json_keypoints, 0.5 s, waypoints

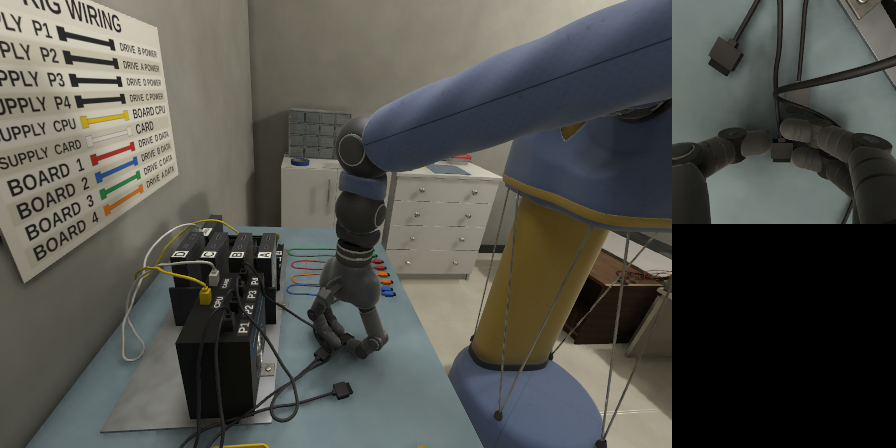R 372 -832 803, 5 -3 -100, -66 -75 -1, 13, tips 0 -23 158, 15 6 160, -15 19 160. Base. Camera 787 -902 1231, -91 9 -41, 7 100 7
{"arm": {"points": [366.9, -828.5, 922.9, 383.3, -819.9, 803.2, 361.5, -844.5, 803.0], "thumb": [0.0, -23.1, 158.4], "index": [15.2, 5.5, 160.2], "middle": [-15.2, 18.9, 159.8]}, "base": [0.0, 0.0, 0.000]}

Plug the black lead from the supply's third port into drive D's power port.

{"arm": {"points": [366.8, -828.5, 922.5, 379.0, -824.8, 802.8, 365.7, -839.7, 802.6], "thumb": [0.0, -7.0, 151.3], "index": [15.2, -4.6, 154.0], "middle": [-15.2, 6.9, 154.9]}, "base": [0.0, 0.1, 0.000]}
